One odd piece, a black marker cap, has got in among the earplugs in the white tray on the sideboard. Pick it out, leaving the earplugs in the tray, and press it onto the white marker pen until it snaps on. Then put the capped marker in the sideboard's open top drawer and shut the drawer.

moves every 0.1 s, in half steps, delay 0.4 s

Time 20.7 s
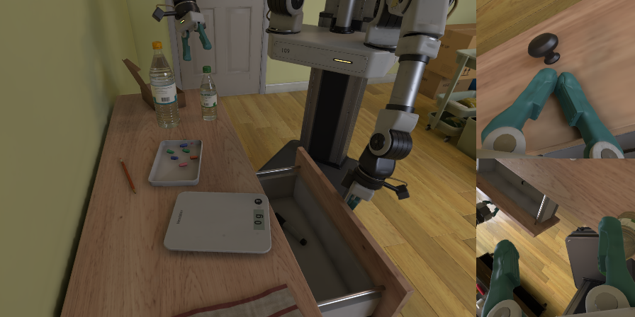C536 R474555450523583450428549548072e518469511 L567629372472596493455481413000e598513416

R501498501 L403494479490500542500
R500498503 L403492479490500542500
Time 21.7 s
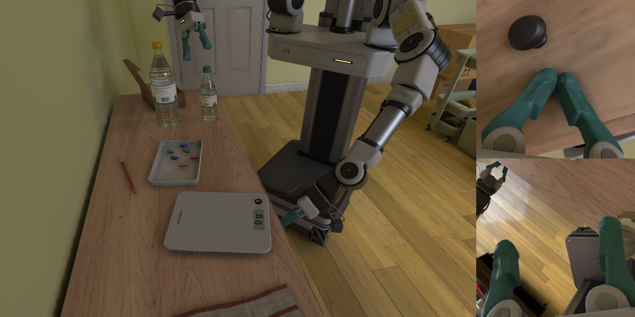C536 R474555450523583450428549549072e518469511 L524629362424562482476448418000e605544414

L482498498
hold
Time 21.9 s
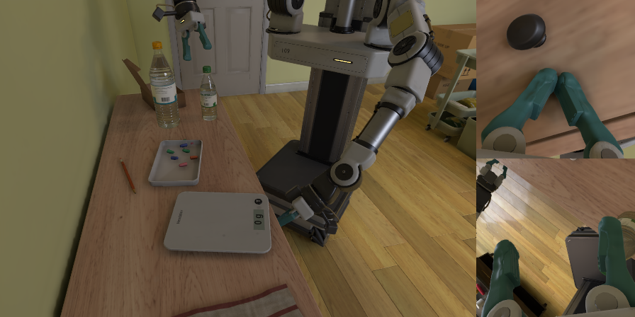C536 R474555450523583450428549548072e518469511 L521629361423561481478447418000e603546415

hold
hold
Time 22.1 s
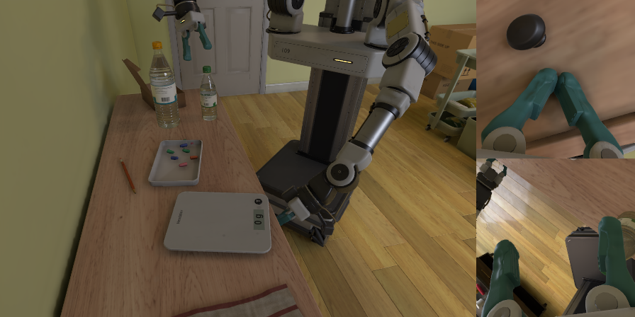C536 R474555450523583450428549548072e518469511 L519629361423561481478447418000e600547416

hold
hold
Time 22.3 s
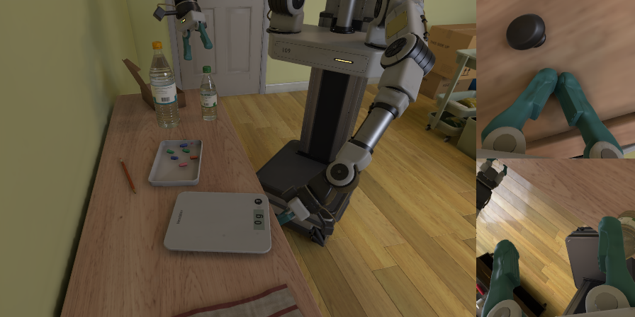C536 R475555450523583450428549548072e518469511 L519629361423561482478447418000e599548416

L494496503
L510492505500500500540
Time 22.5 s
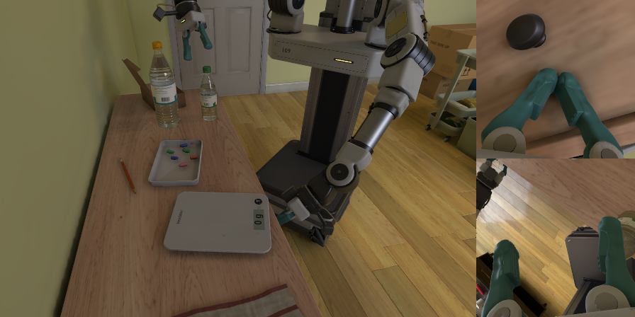C536 R474555450523583450428549548072e518469511 L519629361423561482478447418000e599548416

L536480512500500500540
L565468519500500500540
R504496504 L577452521500500500540
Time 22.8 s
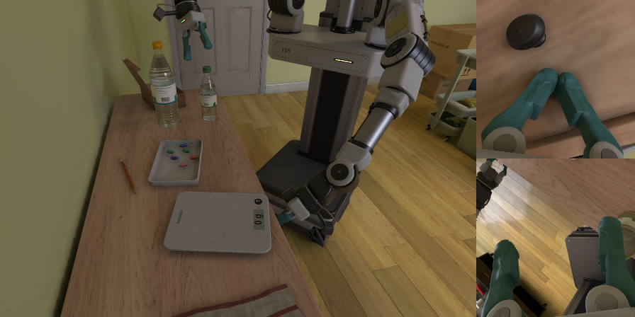C536 R474555450523583450428549548072e518469511 L519629361423561482477447418000e599548416

R504498502 L573446519500502500540
L556452516501502499540
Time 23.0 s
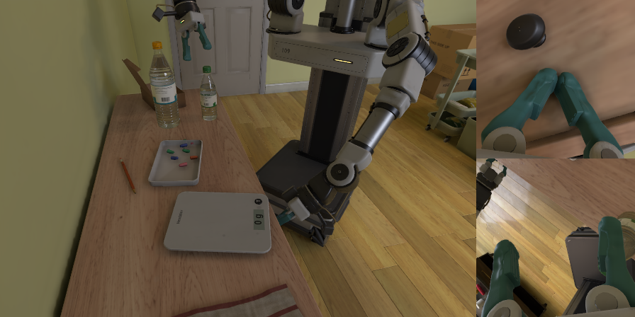C536 R474555449523583450428549549072e518469511 L519628361423561482478447418000e600547415

L536468512501502499531
L515484508
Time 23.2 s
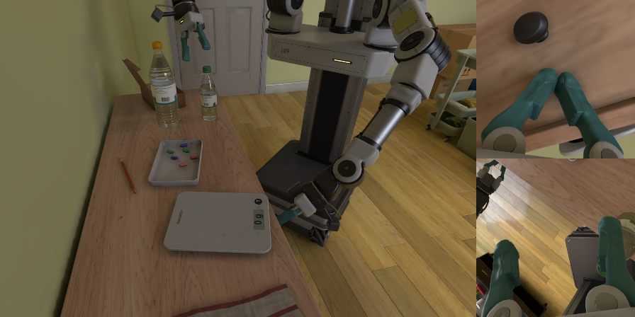C536 R473555450523583450428549549072e518469511 L522626362423561481478447418000e608542413

hold
hold
